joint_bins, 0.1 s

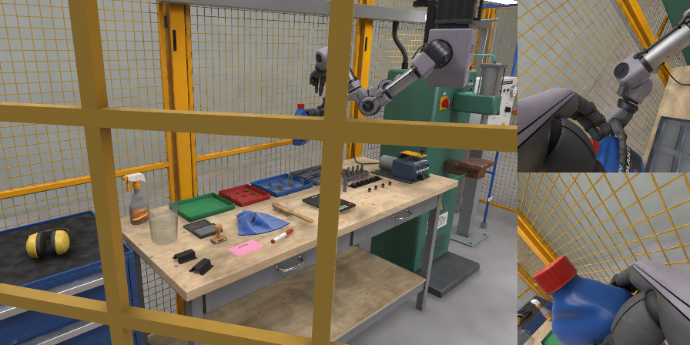R joints 50 -20 33 56 -37 0, 696 152 351, -3 93 -36, 100 3 0, 51, tips 16 13 124, 23 79 125, 5 79 125, -14 79 122, -34 77 109. L joints 41 7 106 45 -112 -31, 575 195 517, 9 -7 -99, -53 84 -11, 49, tips 15 -15 124, 23 -78 125, 5 -79 125, -11 -40 66, -27 -38 59. Torso joints 790. Base. Camera -229 2157 731, 49 -82 -30, -86 -51 1

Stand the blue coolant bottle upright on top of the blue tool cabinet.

127 128 130 127 127 129 96 128 128 128 129 128 129 128 128 128 128 128 128 128 129 128 128 127 128 128 128 128 129 128 128 128 128 128 128 128 128 128 128 128 128 128 128 128 128 139 146 131
